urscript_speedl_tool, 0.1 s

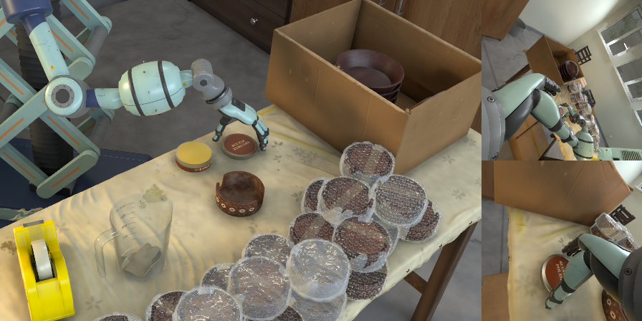R 90 1038 1270, -1 100 -1, 100 1 1, 96, tips 15 -12 123, 22 105 124, 4 106 125, -13 107 122. L -65 698 1681, -2 12 -99, -92 -39 -3, 96, tips 15 12 123, 21 -106 124, 4 -106 125, -13 -107 122. Camera 1061, 6 66 75, 100 -9 0

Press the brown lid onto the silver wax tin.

speedl(in_tool([0.004, 0.000, 0.040, 0.00, 0.00, 0.00]), a=5) # right
rq_move(0) # right
set_thumb([0.000, 0.000, 0.000]) # right
set_index([0.000, 0.000, 0.000]) # right
set_middle([0.000, 0.000, 0.000]) # right
set_ring([0.000, 0.000, 0.000]) # right
speedl(in_tool([0.000, 0.000, 0.000, 0.00, 0.00, 0.00]), a=5) # left
rq_move(0) # left
set_thumb([0.000, 0.000, 0.000]) # left
set_index([0.000, 0.000, 0.000]) # left
set_middle([0.000, 0.000, 0.000]) # left
set_ring([0.000, 0.000, 0.000]) # left
